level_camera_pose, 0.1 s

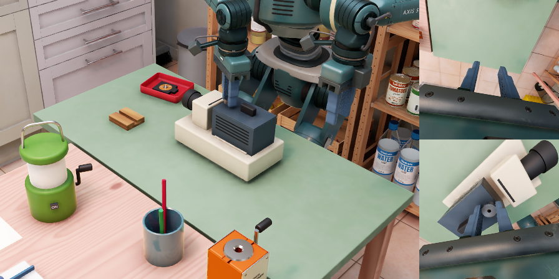R 65 699 1199, 0 100 0, -34 0 94, 25. L 271 610 994, -1 100 -1, 69 1 72, 36. Base. Camera 854, 1 56 83, 100 -3 0
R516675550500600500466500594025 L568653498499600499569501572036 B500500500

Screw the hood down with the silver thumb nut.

R517675550500600499514501599015
